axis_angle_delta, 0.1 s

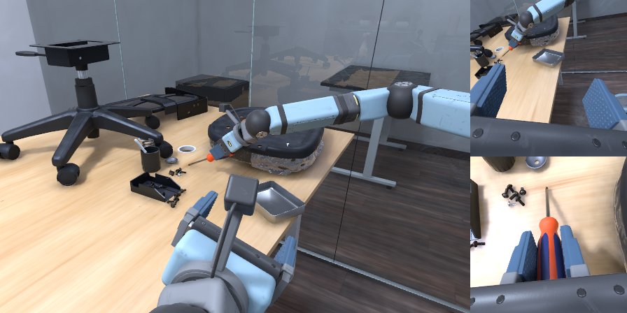R 837 -319 83, 75 0 -66, 0 -100 0, 30. L 481 180 253, 21 -97 -7, -91 -17 -38, 94. Camera 338 455 492, 45 -79 -42, -86 -50 2

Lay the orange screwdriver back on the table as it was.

right position: -0.9 -0.1 -2.1; rotation: -0.04 1.00 0.02 0.8; gripper: 2.6
left position: 0.0 0.0 0.0
